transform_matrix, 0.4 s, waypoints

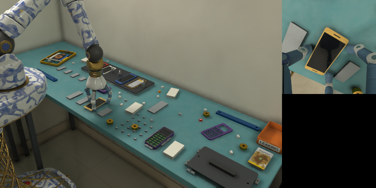R 352 -205 819, 0 1 -100, 5 -100 -1, 81, tips 0 -48 147, 42 24 147, -42 24 147. Base. Camera -365 -1036 1516, 67 53 -51, 63 -77 2
matrix: 0.999 0.046 -0.002 0.352 0.046 -0.999 0.007 -0.205 -0.001 -0.007 -1.000 0.819; gripper: 0.081; thumb: 0.000 -0.048 0.147; index: 0.042 0.024 0.147; middle: -0.042 0.024 0.147
base: 0.000 0.000 0.000

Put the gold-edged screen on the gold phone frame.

matrix: 0.999 0.046 0.000 0.352 0.046 -0.999 0.006 -0.205 0.000 -0.006 -1.000 0.815; gripper: 0.077; thumb: 0.000 -0.045 0.147; index: 0.040 0.023 0.146; middle: -0.039 0.023 0.147
